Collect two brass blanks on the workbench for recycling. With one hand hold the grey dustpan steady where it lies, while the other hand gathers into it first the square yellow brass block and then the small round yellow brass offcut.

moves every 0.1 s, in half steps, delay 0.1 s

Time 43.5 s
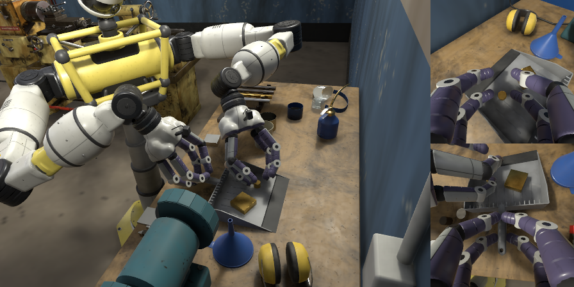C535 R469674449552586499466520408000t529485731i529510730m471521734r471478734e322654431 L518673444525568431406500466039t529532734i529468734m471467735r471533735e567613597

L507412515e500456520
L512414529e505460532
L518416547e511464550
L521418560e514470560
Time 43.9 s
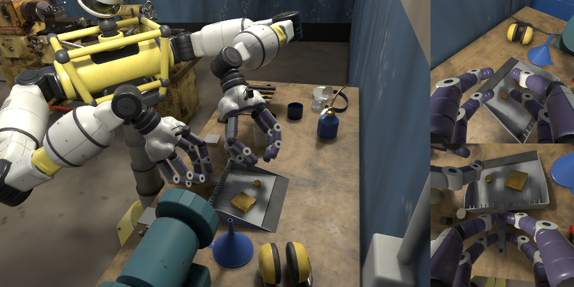C535 R469674449552585499466520408000t529485731i529510730m471521734r471478734e322654431 L520654450525568431406500466039t529532734i529468734m471467735r471533735e568603604

L525428562e512472561
L522440554
L514456537
L510472525
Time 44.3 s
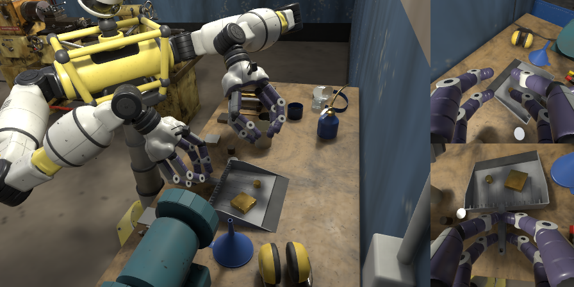C535 R469674449552585499466520408000t529485731i529510730m471521734r471478734e321654431 L524642461525568431406500466039t529532734i529468734m471467735r471533734e570599614

L507486512
hold
hold
hold
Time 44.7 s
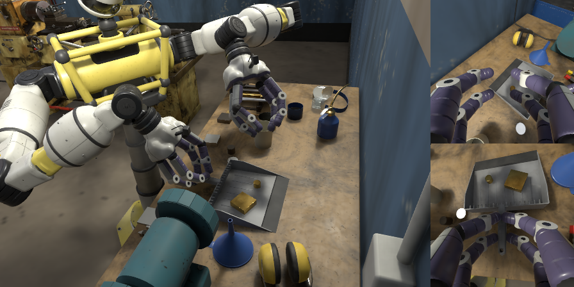C535 R469674449552586499466520408000t529485731i529510730m471521734r471478734e322654431 L525639463525568431406500466039t529532734i529468734m471467735r471533734e570598617

R500498500r500512496
R497496500t500494501i500507501m500496497r500504497
Rt500482503i500521504m500510500r500491500
Rt500475503i500530504m500519500r500482500
Rt500480502i500525503m500521501r500480501
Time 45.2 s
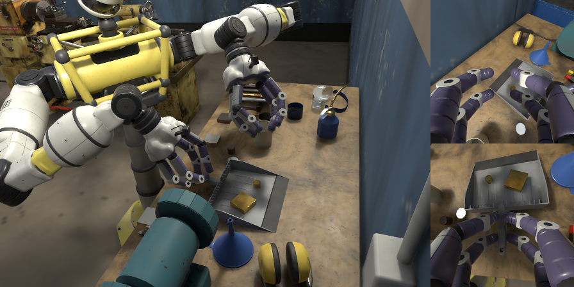C535 R469674449552585499466520408012t529479733i529517731m471523734r471476734e321654431 L525639463525568431406500466039t529532734i529468734m471467735r471533734e570598617

R500498500m500513501r500487501
R503484500
R501464502t500499500
R496446501
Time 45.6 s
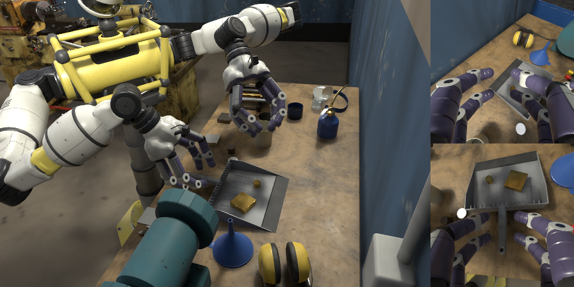C535 R469672449552585499466520408057t529459735i529541734m471542735r471458735e322653431 L525639463525568431406500466039t529532734i529468734m471467735r471533734e570598617

R490436500
R477428500
R468422502
R463422501
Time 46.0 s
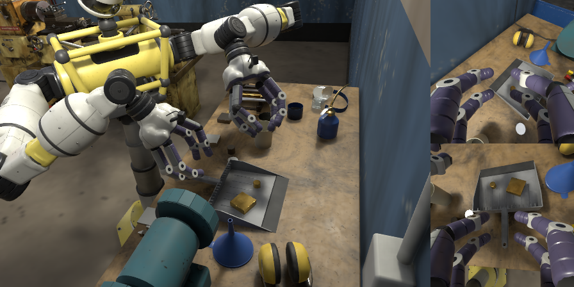C535 R467660449552585499466520408057t529458735i529542734m471542735r471458735e322645430 L525639463525568431406500466039t529532734i529468734m471467735r471533734e570598617

R464426500
R473448501
R482466499
R492484499
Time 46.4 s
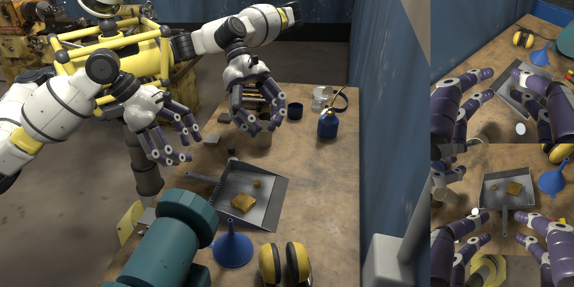C535 R460645449552585499466520408057t529458735i529542734m471542735r471458735e319637429 L525639463525568431406500466039t529532734i529468734m471467735r471533734e570598617

hold
hold
hold
hold
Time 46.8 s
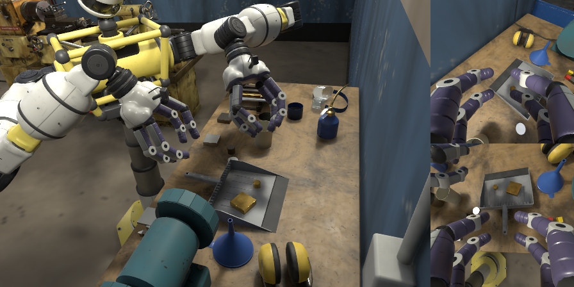C535 R459643449552585499466520408057t529458735i529542734m471542735r471458735e319636429 L525639463525568431406500466039t529532734i529468734m471467735r471533734e570598617

hold
hold
hold
hold
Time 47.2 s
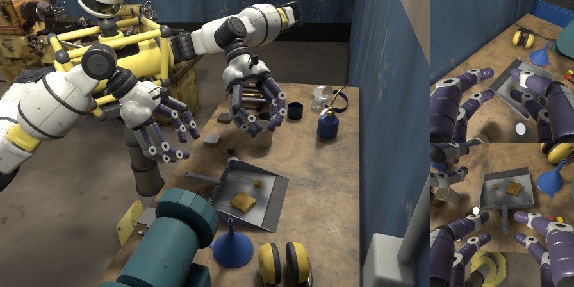C535 R459643449552586499466520408057t529458735i529542734m471542735r471458735e319636429 L525639463525568431406500466039t529532734i529468734m471467735r471533734e570598617

hold
hold
hold
hold
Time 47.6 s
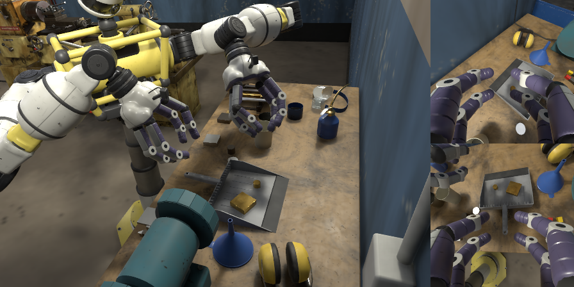C535 R459643449552586499466520408057t529458735i529542734m471542735r471458735e319636429 L525639463525568431406500466039t529532734i529468734m471467735r471533734e570598617

done
